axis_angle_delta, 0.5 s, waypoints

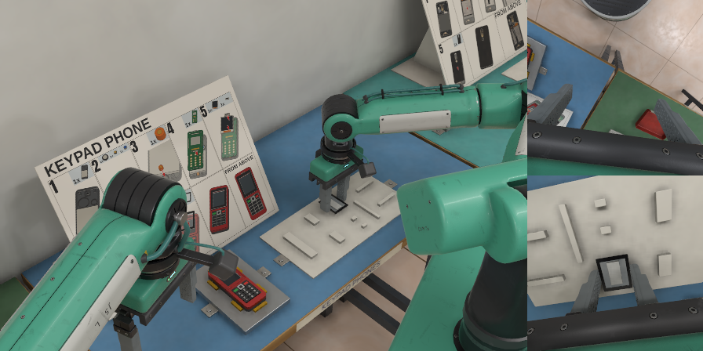R 428 -512 21, 0 0 -100, 33 94 0, 39. L 434 70 267, 0 0 -100, 0 100 0, 110. Camera 61 505 987, 35 -68 -64, -89 -46 0

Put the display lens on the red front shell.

right position: 0.6 1.7 2.0; rotation: -0.91 -0.41 0.00 0.4; gripper: 3.7
left position: 0.0 0.0 0.0; rotation: -0.74 -0.54 -0.40 0.1
